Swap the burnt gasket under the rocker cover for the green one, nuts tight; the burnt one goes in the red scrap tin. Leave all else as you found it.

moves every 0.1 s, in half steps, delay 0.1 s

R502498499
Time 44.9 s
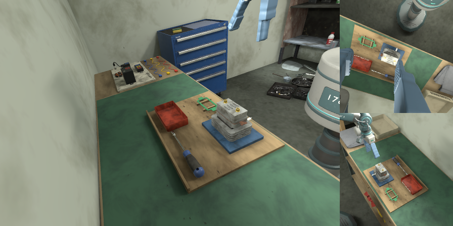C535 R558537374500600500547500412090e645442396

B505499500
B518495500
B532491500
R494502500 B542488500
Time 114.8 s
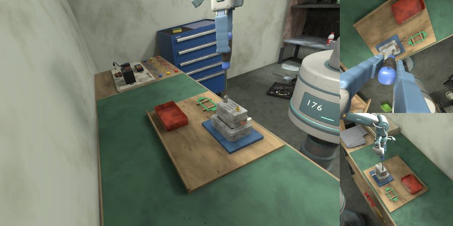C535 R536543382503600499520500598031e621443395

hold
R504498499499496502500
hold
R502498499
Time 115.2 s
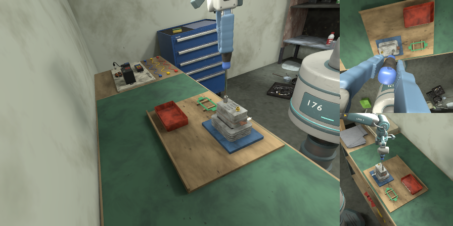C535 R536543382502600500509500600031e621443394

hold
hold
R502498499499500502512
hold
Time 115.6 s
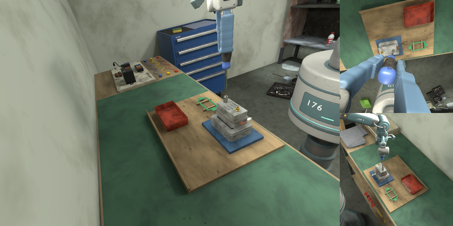C535 R536543382503600500509500600031e621443394

hold
hold
hold
hold
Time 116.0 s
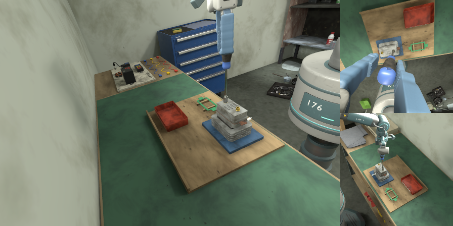C535 R535543382502600499509501600043e621443395

R509498502500526500500
R518498505500574500500
R524498503500608500500
R524496497502618501500
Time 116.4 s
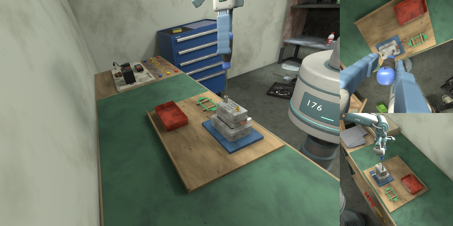C535 R538543383501600498553501585043e624442395

R521498487502620499500
R518498482500620500500
R513498481500620500500
R510496478502620499500
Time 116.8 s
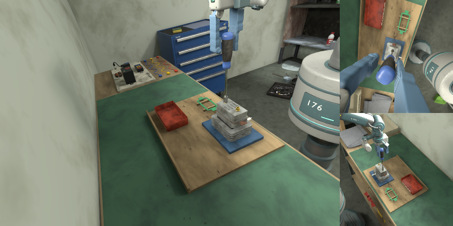C535 R541543380500600498599501512043e628440395

R504496478502620499500
R499498477500618500500
R494498479500620500500
R490498482500620500500
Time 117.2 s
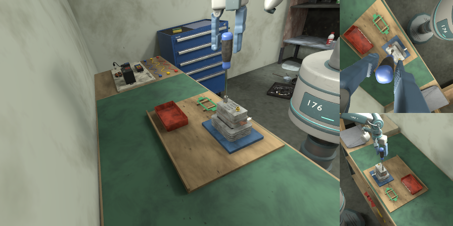C535 R541543375499600500572500430043e627441393

R487498485500620500500
R484498490500620500500
R482498495500620500500
R481498499501620502500
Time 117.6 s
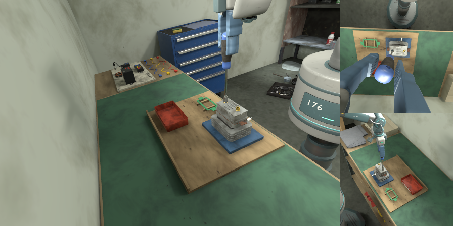C535 R537543373500600500490500400043e623442392

R481496506501620502500
R484498509500618500500
R485498513500618500500
R488498516501620502500
